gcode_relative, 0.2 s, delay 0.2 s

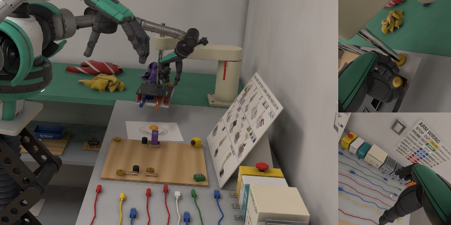R 393 -472 456, 0 0 -100, 100 0 0, 96, tips 15 -12 123, 21 106 124, 4 106 125, -13 107 122, -28 104 102. L 470 559 139, 1 0 -100, 78 -62 1, 33, tips 15 -23 124, 24 -70 125, 6 -71 125, -10 -40 65, -21 -40 58. Base. Camera 566 -1638 713, -4 95 -31, 99 7 8

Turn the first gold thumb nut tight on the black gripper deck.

T2 G91 G1 X0.4 Y-0.4 Z0.3 A-0.1 B0.0 C5.4 S32.9
